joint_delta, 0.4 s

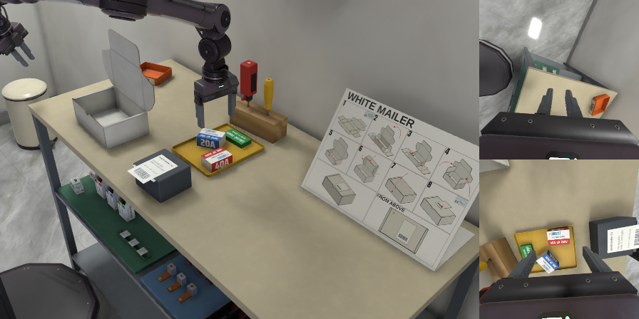R joints 85 77 -111 74 -65 6 21, 417 -563 171, 0 0 -100, -92 39 0, 93. L joints 79 65 -115 118 -36 -30 37, 439 218 158, 39 -12 -91, 92 1 39, 24. Torso joints 938. Base. Camera -609 -1214 886, 71 40 -58, 49 -87 1

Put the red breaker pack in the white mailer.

R425450491449579522513500 L500499500499499501501500
